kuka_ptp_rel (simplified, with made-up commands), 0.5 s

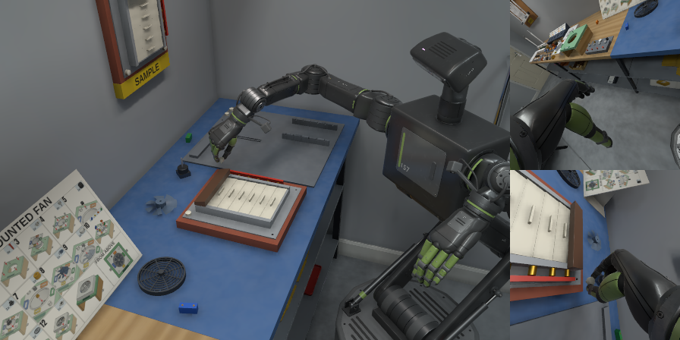R joints 103 82 -97 103 70 -60 10, 496 -466 898, 8 -29 -95, 98 19 2, 5, tips 15 33 124, 16 60 125, 7 45 63, -10 43 55, -22 42 51. L joints 98 87 -57 140 92 -94 53, 321 300 1000, 0 0 -100, -100 0 0, 96, tips 15 12 123, 21 -106 124, 4 -106 125, -13 -107 122, -28 -104 102. Torso joints 291. Base. Camera 976 776 1744, -36 -74 -56, -89 46 -3

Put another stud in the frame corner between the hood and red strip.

R: PTP_REL {A1 -3.01, A2 -0.61, A3 -1.17, A4 0.30, A5 -2.28, A6 3.44, A7 1.54}
R: GRIP(0.0)
L: PTP_REL {A1 0.02, A2 0.04, A3 -0.06, A4 -0.02, A5 -0.01, A6 0.05, A7 -0.05}
